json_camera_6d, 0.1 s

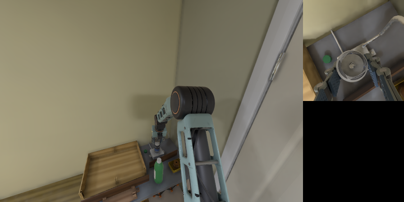R 46 318 798, -3 74 67, 99 -5 11, 49. Base. Camera 741, 0 -92 -38
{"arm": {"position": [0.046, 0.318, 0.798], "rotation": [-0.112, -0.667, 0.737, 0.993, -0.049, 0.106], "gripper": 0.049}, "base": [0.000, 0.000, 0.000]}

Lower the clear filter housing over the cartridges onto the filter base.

{"arm": {"position": [0.046, 0.328, 0.800], "rotation": [-0.112, -0.656, 0.746, 0.993, -0.049, 0.105], "gripper": 0.040}, "base": [0.000, 0.000, 0.000]}
